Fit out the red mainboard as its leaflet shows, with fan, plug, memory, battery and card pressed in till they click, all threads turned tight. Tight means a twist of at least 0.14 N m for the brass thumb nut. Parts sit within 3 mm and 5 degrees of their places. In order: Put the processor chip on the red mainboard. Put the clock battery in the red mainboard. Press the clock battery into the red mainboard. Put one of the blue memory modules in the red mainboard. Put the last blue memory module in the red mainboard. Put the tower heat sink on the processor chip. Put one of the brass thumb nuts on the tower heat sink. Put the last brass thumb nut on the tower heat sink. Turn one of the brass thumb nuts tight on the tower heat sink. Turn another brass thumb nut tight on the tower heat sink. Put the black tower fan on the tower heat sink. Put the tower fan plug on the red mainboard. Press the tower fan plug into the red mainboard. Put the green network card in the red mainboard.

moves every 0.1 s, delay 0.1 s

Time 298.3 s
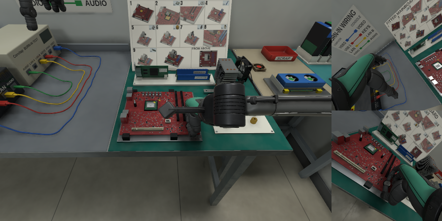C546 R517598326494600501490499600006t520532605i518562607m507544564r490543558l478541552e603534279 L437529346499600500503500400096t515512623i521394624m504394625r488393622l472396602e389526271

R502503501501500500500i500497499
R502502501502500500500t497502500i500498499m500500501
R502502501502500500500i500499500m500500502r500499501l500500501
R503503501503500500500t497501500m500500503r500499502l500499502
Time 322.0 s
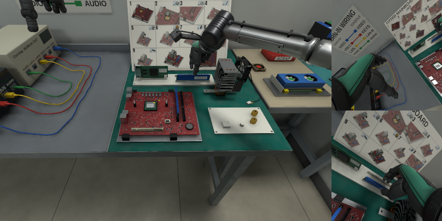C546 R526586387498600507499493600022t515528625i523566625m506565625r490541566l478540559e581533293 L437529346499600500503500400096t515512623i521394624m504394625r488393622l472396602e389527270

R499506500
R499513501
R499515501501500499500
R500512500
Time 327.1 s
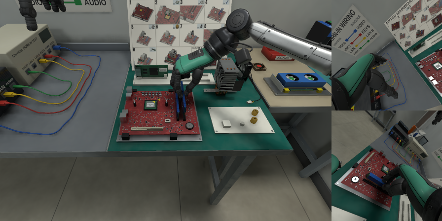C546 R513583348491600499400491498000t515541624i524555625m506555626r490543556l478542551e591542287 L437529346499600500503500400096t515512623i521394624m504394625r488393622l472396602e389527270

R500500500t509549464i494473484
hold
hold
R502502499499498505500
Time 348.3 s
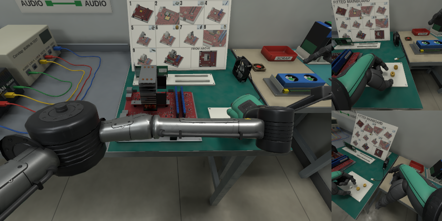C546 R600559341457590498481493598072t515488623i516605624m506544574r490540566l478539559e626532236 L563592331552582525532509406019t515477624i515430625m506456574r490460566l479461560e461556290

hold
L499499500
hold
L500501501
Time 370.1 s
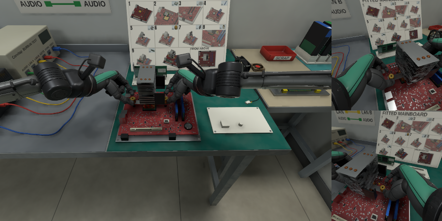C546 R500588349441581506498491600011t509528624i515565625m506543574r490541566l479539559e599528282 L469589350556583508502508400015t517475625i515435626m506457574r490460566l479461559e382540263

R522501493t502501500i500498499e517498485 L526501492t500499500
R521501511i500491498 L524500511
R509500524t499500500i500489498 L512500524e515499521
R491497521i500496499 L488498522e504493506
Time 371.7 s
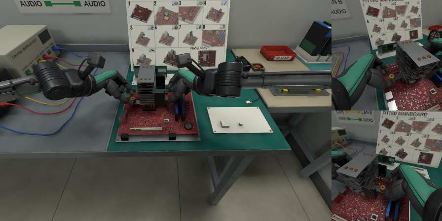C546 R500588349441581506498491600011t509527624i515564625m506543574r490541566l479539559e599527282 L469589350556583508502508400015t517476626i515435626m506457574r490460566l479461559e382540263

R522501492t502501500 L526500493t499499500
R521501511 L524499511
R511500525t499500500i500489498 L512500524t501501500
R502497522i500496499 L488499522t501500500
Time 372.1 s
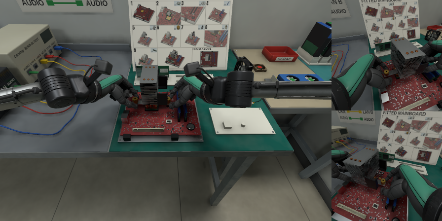C546 R505589346441581507499491600011t516529625i515567626m506543574r490541566l479539559e604528278 L475589347556582508502508400012t514471625i515433626m506457574r490460566l479461559e384541264

Ri500499500 L473499509
R499499501i500501500 L474499502
Lt493489498
Lt496489498
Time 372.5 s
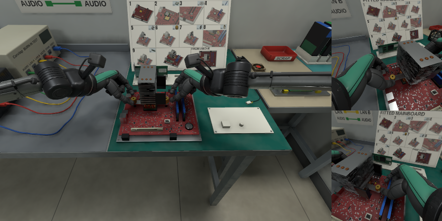C546 R505588352441581507499491600010t515529625i515564625m506543574r490541566l479539559e602527280 L469589353556582508502508400018t517478626i515435626m506457574r490460566l479461559e383540264

Lt499497499
Lt501501500
hold
hold
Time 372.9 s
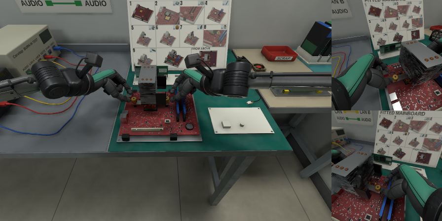C546 R505588352441581507499491600010t515529625i515564625m506543574r490541566l479539559e601527280 L468589353556582508502508400009t514470624i515435626m506457574r490460566l479461559e383540263

L500500499
hold
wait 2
R487500499 L501499484e494496492
R477499496e486498511 L504499471
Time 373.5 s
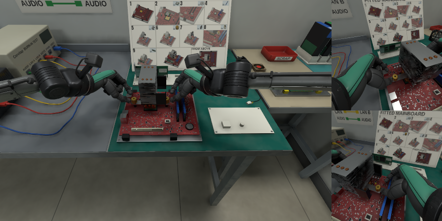C546 R505588352441581507499491600010t515529625i515564625m506543574r490541566l479539559e602527280 L468589352556582508502508400010t515471624i515435626m506457574r490460566l479461559e383540263

R481499483 L515500478
R490500473t509501500 L524500495
R508502480t510502500 L523501512
R523501495499500501500t503501500i500499500 L509501524i501510498
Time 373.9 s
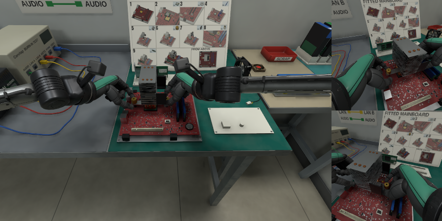C546 R500588345442581507499491600012t514529624i515569626m506543574r490541566l479539559e603528280 L475589346556582508502508400013t515471624i514429626m506457574r490460566l479461559e385540264

R520501512t500499500i500492499 L488498520
R505499524t498500500i500492499 L475498505i500501500
R486498520i500498500e483494514 L477499488t498495499i500499500
R476499506t499500500 L491500476t497491498
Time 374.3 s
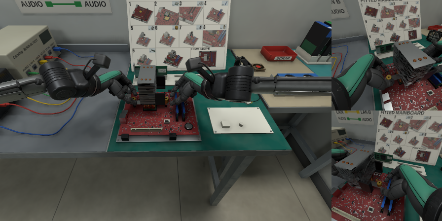C546 R504588350441580506499492600010t516529624i515564626m506543574r490541566l479539559e602528280 L471589352556583507501508400017t518478626i515437625m506457574r490460566l479461559e383540265

R482499485i500501500 L514501479t499496499i500499500
R491502472t510502501 L526501494t500499500
R508502480t509503501 L523501512e515501522
R523501494t503501500 L508500525t500501500i501510499e513496519
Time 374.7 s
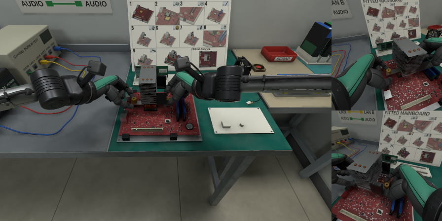C546 R499588346441581506498492600011t514528624i515566626m506543574r490541566l479539559e601528281 L473589345556582509502509400014t515470624i514427626m506457574r490460566l479461559e383541262

R520501512i500492499 L487498520t500501500
R505499524500500500500t499500500i500491498e491493507 L475498504i500501500
R487498520i500498499e483494514 L477499487t498494499
R476499505t499500500e484499513 L491500476t497491499
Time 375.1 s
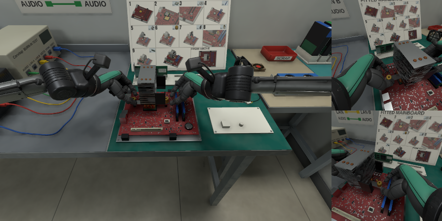C546 R504588350441580506499492600009t516529624i515564626m506543574r490541566l479539559e601527280 L471589352556583507501508400017t518478625i515436625m506457574r490460566l479461559e383540265

R482500485e496504504 L514501479t499496500
R491502472t510502501e506506496 L526500495t500499500
R508503480t509502500i500501500 L522501513t500501500
R522500494t503501500i500499500 L508500525i501510499
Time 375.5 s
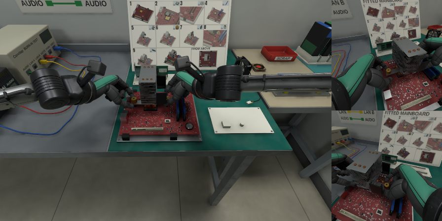C546 R499588346441581506498492600011t514528625i515566625m506543574r490541566l479539559e600527281 L473589345556582508502509400013t515470624i514427626m506457574r490460566l479461559e383540262

R520500512t500500499i500493499 L487497519i500504499
R505499524t498500500i500492499 L475498504i500501500
R487499520i499498500 L477499487i500499500
R476500505e484499513 L491500475t497491498e488497481
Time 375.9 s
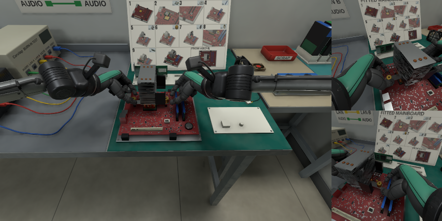C546 R504588350441580506499491600010t516529624i515565625m506543574r490541566l479539559e601527280 L471589352556582507501508400017t518478626i515437625m506457574r490460566l479461559e383540265

R482499485t502500500i500501500e495501504 L514501479t499496499e498499497
R491501472t510502501e506505496 L526501495t500499500
R508503480t510502501e514505489 L522501513t500501500i501505499
R522501494t503501500i500499500 L507500525i501510498
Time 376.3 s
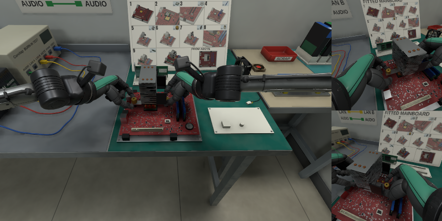C546 R500588345441581506498492600012t514529624i515569626m506543574r490541566l479539559e602528280 L475589346556582508502508400013t515470624i514430626m506457574r490460566l479461559e384540264

R520500512i500492499 L487498520i500504499
R505499524t498500500i500492499 L475499504t500499500i500501500
R487499520i500498499 L477499487t498494499
R477500505 L491500475t496491499i500499501
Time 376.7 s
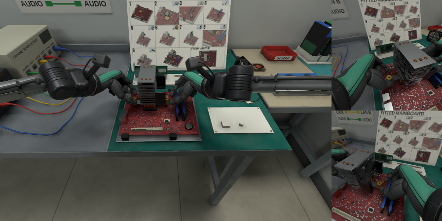C546 R504588350441580506499491600010t516529624i515564626m506543574r490541566l479539559e601527280 L471589352556582507501508400017t518478625i515436625m506457574r490460566l479461559e383540265

R482499485i500501500e495501504 L514501479
R491501472t510502501e505503496 L526501495t500499500
R508502480t510502500e515504488 L523501513t501501500i501505499
R522501494t504501500e518501485 L508500525i502510498
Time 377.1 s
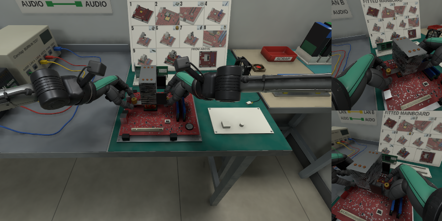C546 R500588345441581506498491600012t514529625i515569626m506543574r490541566l479539559e602528280 L475590346556582508502508400012t515470624i514430627m506457574r490460566l479461559e384541265

R519501512t501500500i500492499e504497496 L487498520t500501500i500504499
R505499524t498499500i500492499 L475498504i500501500
R488498520i500498500 L477499487t497495499i499499500e486495480
R477499505 L491500475t496491498i500499500e488495482
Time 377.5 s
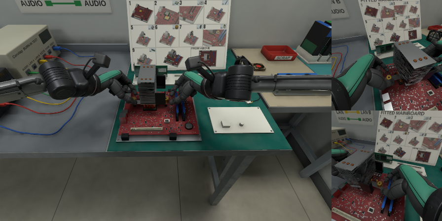C546 R504588350441580506499492600010t517529624i515564626m506543574r490541566l479539559e601527280 L471589352556582507501508400017t518478626i515436625m506457574r490460566l479461559e383540265

R482499485i500501500 L514500479t499496499e498501497
R491502472t510503501 L526501494t500499500e509505513
R508502480 L522501513i501505499e515504521
R522501494 L508500525i501510499e513499518
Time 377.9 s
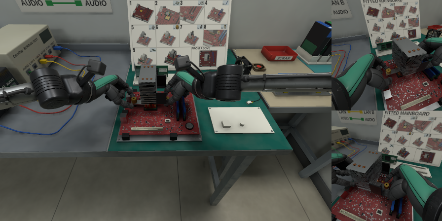C546 R499588346441581506498492600011t514528624i515566626m506543574r490541566l479539559e600527281 L473589345556582508502509400014t515470624i514427626m506457574r490460566l479461559e383540262

R520501512t501500500i499493499 L487499519t500501500
R505499524t499499500i500491498 L475498505i500501500
R487499520i500498499 L477499488t498495499
R477500505 L490500476t496491499i500499500
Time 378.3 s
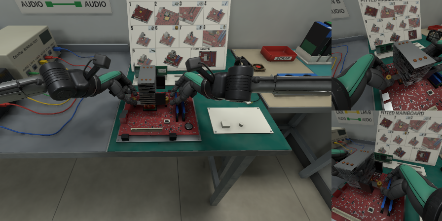C546 R504588350441580506499491600010t516529625i515565626m506543574r490541566l479539559e601527280 L471589352556582507501508400017t519478625i515436625m506457574r490460566l479461559e383539265

R482499485e494502505 L513500479t499496499
R490501472t510502501e506504496 L526500494t500499500
R507502480e514504489 L524501512t500501500
R523501494t503501500i500499500e516500486 L512500524i501509499e514497520
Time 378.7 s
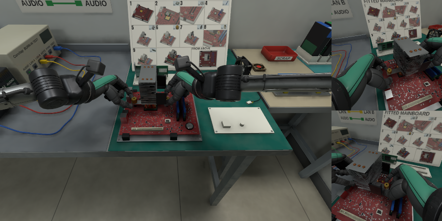C546 R499588346441581506498492600011t513528624i515566625m506543574r490541566l479539559e601528281 L473589346556583509503509400013t515470624i514428626m506457574r490460566l479461559e382540262

R521501512e506497495 L488498520e503494504
R507498524t499500500i500492499e492495506 L475497505i500501500e492495489
R487499520i500498500e484497514 L477499487t498494499e486498479
R476500505e484501513 L490501475t495491498e487500480
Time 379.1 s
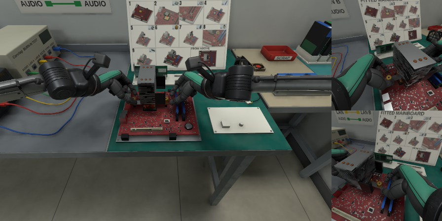C546 R504588350441580506499492600010t516529625i515565625m506543574r490541566l479539559e601527280 L471589352556582507501508400018t519479626i515436625m506457574r490460566l479461559e383539265

R482500485e496504504 L513501479
R491502472t510502501e508507495 L526500495t500499500
R507502479t512501501e514505489 L523500513
R522499494t503501500 L509499524i502510498
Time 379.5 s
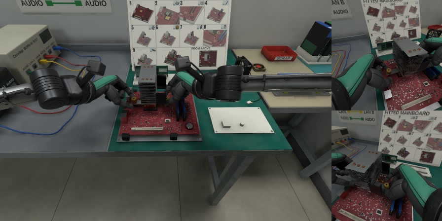C546 R499588346441581506498492600011t513528625i515566626m506543574r490541566l479539559e600528281 L473589345556582508503508400014t514470624i514427627m506457574r490460566l479461559e382540262

R519500512t500500499 L487499519t500501500i500504499
R507498524i500492498 L475497507i500501500
R500500520i500498499 L476498503t498495499i500499500
R498500509t499500500 Lt495490498i500499500
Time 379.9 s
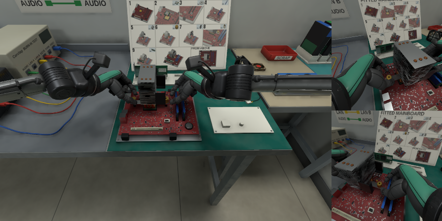C546 R505588350441580506499492600010t516529624i515565625m506543574r490541566l479539559e602527280 L471589352556582507501508400018t519479626i515436625m506457574r490460566l479461559e383539265

hold
L501500500t500499500
Ri500501501
hold
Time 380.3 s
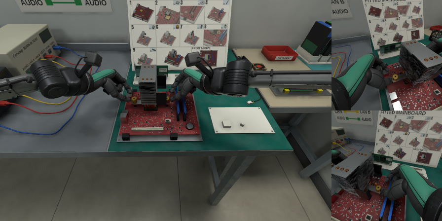C546 R505588352441581506499492600010t515529624i516564625m506543574r490541566l479539559e601527280 L468589352556582508502508400009t514470624i516435625m506457574r490460566l479461559e383539263

hold
L500501500
L500500500
hold
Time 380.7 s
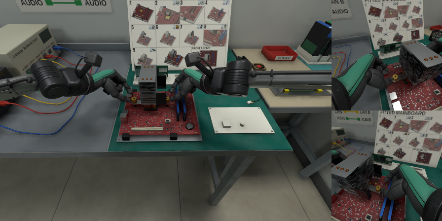C546 R505588352441581506499492600010t515529624i516565626m506543574r490541566l479539559e601527280 L468589352556582508502508400010t515471624i516435625m506457574r490460566l479461559e383539263

hold
R492499491
R486499485500500499500 L500500500
R492500488500501492500e492491505
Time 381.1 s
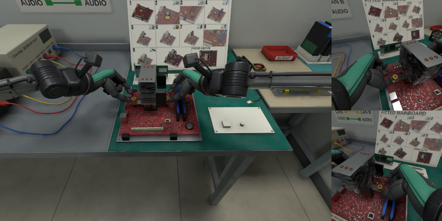C546 R503588350441581506499492600010t514529624i516565626m506543574r490541566l479539559e601527280 L468589352556582508502508400010t515471624i516435625m506457574r490460566l479461559e383539263

R501501496501502485500e487481507 L501500498
R506500499501502483500e487480506 L508499492
R507499496500501484500 L515499487499500502500
R505498488500501490500 L517499492492500508500
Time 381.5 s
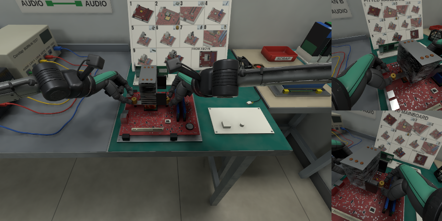C546 R504589348458591508499491600010t515529624i516565626m506543574r490541566l479539559e597522283 L470590350556583507502508400010t514471624i516435625m506457574r490460566l479461559e383539263

R502499482 L516500498485500514500e522483529
R497500487 L514499500487500517500
R493500495 L512498497495501518500
R489500498 L508498493499501517500
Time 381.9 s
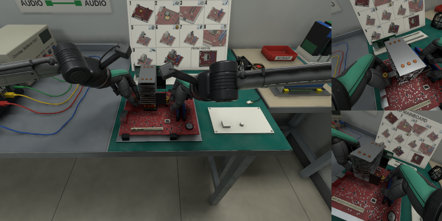C546 R504588342464593508499491600010t515529624i516565626m506543574r490541566l479539559e596520282 L476589348538592494502492400010t515471624i516435625m506457574r490460566l479461559e390534272

R487499496 L505499490500501516500
R485499495 L503499490500501515500
R484499494i500499499 L501500491500501512500
R483500493 L496500494500501507500
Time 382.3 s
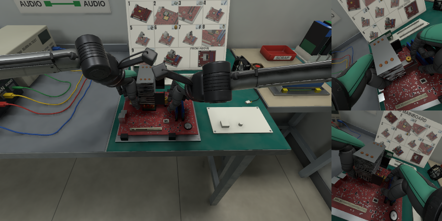C546 R502588342465593509502491600011t515529624i515567626m506543574r490541566l479539559e593520284 L477589345516598493502493400010t515471624i516435625m506457574r490460566l479461559e395530278

R483499491500496501500i501497499e494497503 L492500496
R483499489i501495499 L489500498
R484499489i502492499 L487500498
R489499490i502489499 L486501497
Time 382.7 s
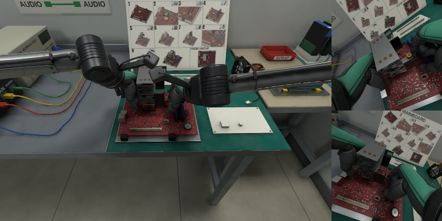C546 R501589339466593509503491600013t515529624i514572626m506543574r490541566l479539559e593519284 L475589343512599493501493400010t515471624i516435625m506457574r490460566l479461559e395529278

R497500494i502490499 L485501497
R511501502i500499500 L485501497
R515500507i499502500 L485502496
R509499511i499503500 L486502494i495505499
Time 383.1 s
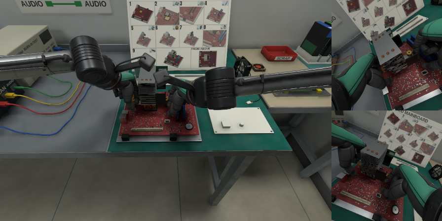C546 R503589338464593508499491600009t515529624i516562625m506543574r490541566l479539559e595520283 L474589341513599493498493400013t515471624i520430626m506457574r490460566l479461559e393529276

R501499512i499502500 L487502493499496501500i494508499
R494499508 L490502494i494510498
R490500503e492496505 L500501496i496504499
R489500499 L513500500i499500500e510496509
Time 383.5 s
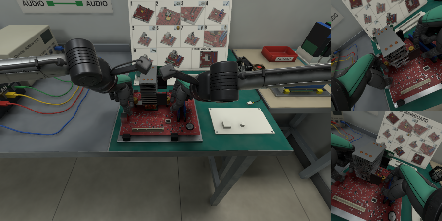C546 R504589342465593508499491600009t515529624i515563625m506543574r490541566l479539559e598520282 L472589339513599493501493400009t515471624i515437625m506457574r490460566l479461559e393530275

R486500496i500503501 L517500505i499498500
R484499496 L510500512i500498500
R483499495i500503501 L501500515i500498500
R483500493 L494500510
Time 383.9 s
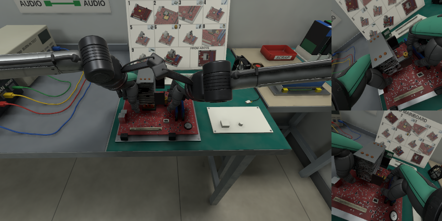C546 R502588342465593509501491600010t515529624i515564625m506543574r490541566l479539559e593519284 L477589342512599493502493400010t515471624i515436625m506457574r490460566l479461559e396528278

R483500491 L492500505
R483500490 L489501500t501500500
R484500489 L487500498
R489500490i501496500 L486500497
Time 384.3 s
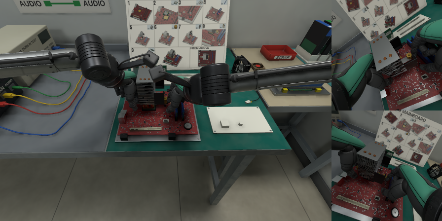C546 R501588339465593509502491600012t515529624i514568626m506543574r490541566l479539559e593519284 L475589343512599493501493400011t515471624i516435626m506457574r490460566l479461559e395529278

R499500495i501497500 L485501497
R512500502 L484501497i497501499
R515499507i500499499e510499492 L485502496i496500499
R509500511e504497496 L485503495i495501499
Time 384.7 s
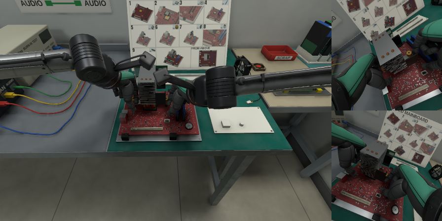C546 R503588338464593508499491600010t515529624i516565626m506543574r490541566l479539559e595520283 L474588341513599493499493400011t515471624i519435626m506457574r490460566l479461559e393529276

R501500513 L487503494i495500500
R494500510 L498503494i497495501
R492499505 L508501495i499499500
R490499499 L515500499t498502500
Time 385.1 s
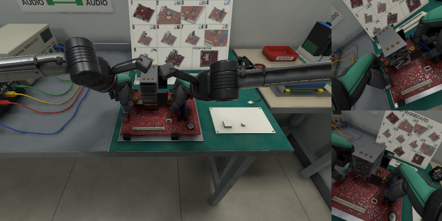C546 R504588343464593508499491600009t515529624i515562624m506543574r490541566l479539559e597519282 L473589339513599493502493400010t516470624i515435625m506457574r490460566l479461559e393529274

R486499496i500504501 L516499505i500499500e513496511
R485499494 L509500512
R484499492i500504501 L501500515
R483499492 L494501511
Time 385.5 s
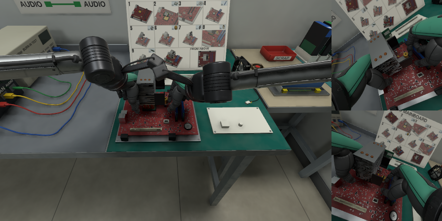C546 R502589342465593508501491600010t515529624i515565625m506543574r490541566l479539559e593519284 L477589342512599493502493400011t515472624i515435625m506457574r490460566l479461559e396529279

R483499491i500501501 L491500506t501498500i500501500
R483499492i501498501 L488500501t501490498i501508498m500500498r500500498l500500499
R483499492i501496500 L486500498t502483495i502515495m500500497r500500497l501500497
R484500492i502494499 L485500496t500502501i499498501m500500501r500500501l500500501
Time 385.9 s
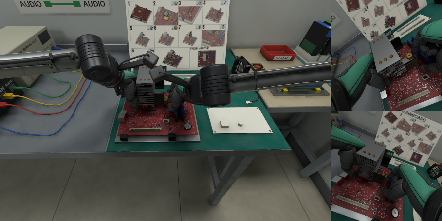C546 R501588340465593509503491600013t515529624i514570627m506543574r490541566l479539559e593519284 L474589344512599493501493400004t515466623i516438625m506456573r490460565l479461559e395529278

R485500492i502493499 L484500495i498496501m500500502
R486499491i502492499 L484501494l500500502
R494500494i500497499 L483502496i496499500
R503500497i499500500 L484503497i495501499
